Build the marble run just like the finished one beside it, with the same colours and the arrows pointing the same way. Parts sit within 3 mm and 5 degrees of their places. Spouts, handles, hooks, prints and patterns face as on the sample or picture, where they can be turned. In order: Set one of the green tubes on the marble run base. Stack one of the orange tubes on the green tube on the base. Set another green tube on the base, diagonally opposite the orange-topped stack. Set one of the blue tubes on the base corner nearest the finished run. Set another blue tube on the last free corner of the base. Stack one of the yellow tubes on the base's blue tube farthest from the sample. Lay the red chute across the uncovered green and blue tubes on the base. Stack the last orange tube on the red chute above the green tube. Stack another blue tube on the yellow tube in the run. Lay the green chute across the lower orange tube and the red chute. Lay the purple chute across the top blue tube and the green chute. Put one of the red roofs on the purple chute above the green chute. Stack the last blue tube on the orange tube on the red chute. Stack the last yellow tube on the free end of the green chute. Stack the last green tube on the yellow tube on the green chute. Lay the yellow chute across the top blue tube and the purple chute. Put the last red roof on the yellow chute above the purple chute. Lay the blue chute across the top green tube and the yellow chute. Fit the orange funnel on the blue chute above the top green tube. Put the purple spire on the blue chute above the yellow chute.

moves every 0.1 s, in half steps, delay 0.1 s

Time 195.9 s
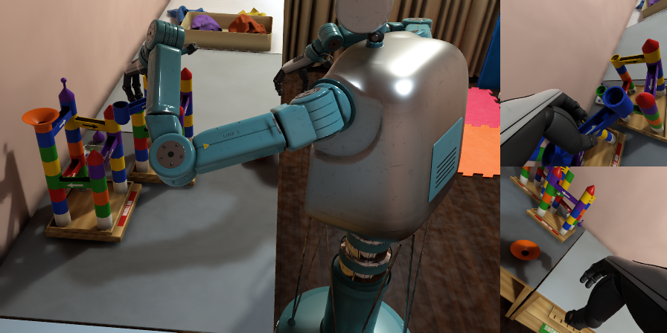C534 R546691640500600500401500515057t515511624i521582626m504583626e641640650 L443651542501600500584500445020t515473625i521439625m504438625e472646471

L476494599502464501500
L476500602502466501500
L476504605502468501500
L478510606502470501500
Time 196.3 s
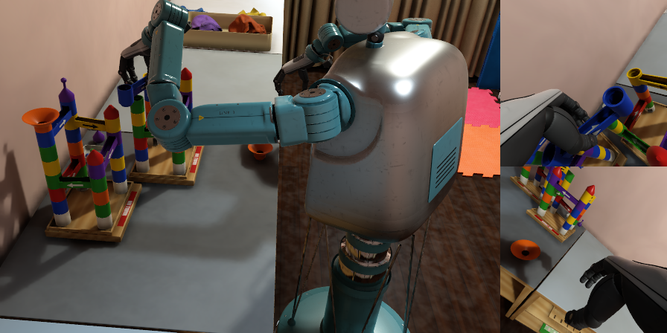C534 R546691640500600500401500515057t515511624i521582626m504583626e641640650 L437649563500600500595500470020t515473625i521439625m504438625e469640494

L480516597500474503500
L484520581499480502500
L488520559502488501500
L492520537503492500500
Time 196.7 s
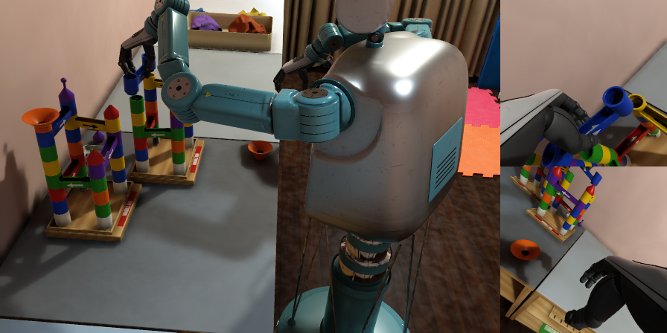C534 R546691640500600500401500515057t515511624i521582626m504583626e641640650 L433652582500600499599500489020t515473625i521439625m504438625e475635516

L496518519
L498512509
L499506504
hold
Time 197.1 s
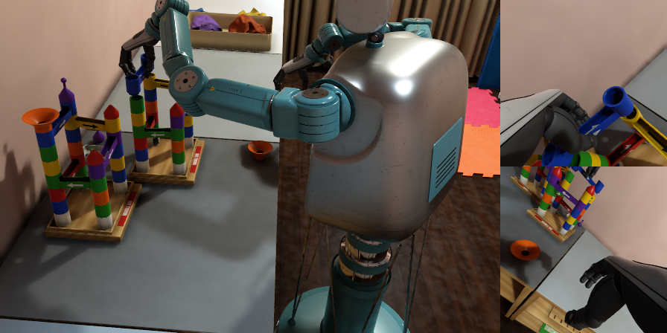C534 R546691640500600500401500515057t515511624i521582626m504583626e641640650 L432655588500600500600500493020t515473625i521439625m504438625e477634521

hold
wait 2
Lt503489498i499509498m500502500
hold
hold
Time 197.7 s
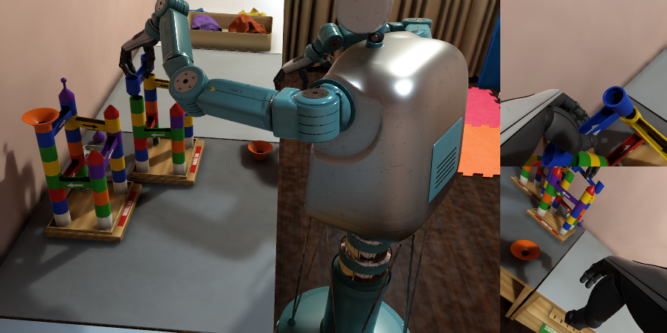C534 R546691640500600500401500515057t515511624i521582626m504583626e641640650 L432655588500600500600500493020t515473625i521439626m504438625e477635521

hold
L503500500498496499500
L504500501497494498500
L504502501497496498500
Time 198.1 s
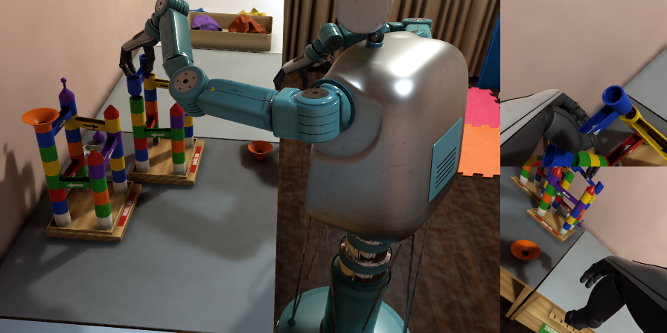C534 R546691640500600500401500515057t515511624i521582626m504583626e641640650 L432655588500600500600500494020t516473625i521439626m504438625e477634521

L503506500497498498500
L503510500498498499500
L502514501
L500516500t501490497
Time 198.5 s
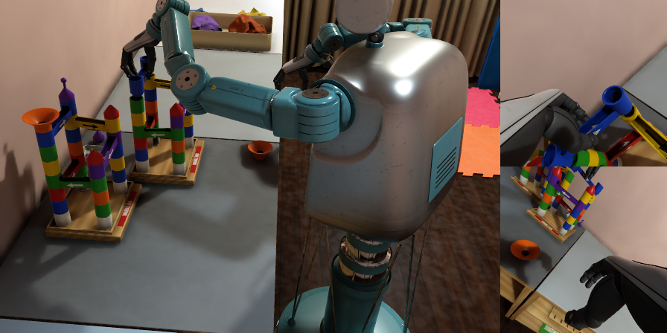C534 R546691640500600500401500515057t515511624i521582626m504583626e641640650 L433657588502600498600498496020t516473625i521439626m504438625e478634522

L500516500
L500512500
hold
hold
